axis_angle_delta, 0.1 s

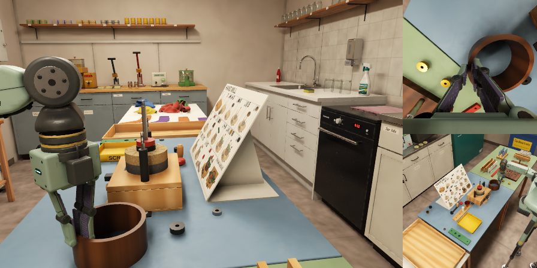R 660 -237 71, 0 0 -100, 58 81 0, 11. Base. Camera 882 -630 337, -4 97 -25, 100 3 -1

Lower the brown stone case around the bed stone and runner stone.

position: 0.1 0.5 5.1; rotation: 0.65 -0.76 0.00 0.8; gripper: 0.0
base: 0.0 0.0 0.0
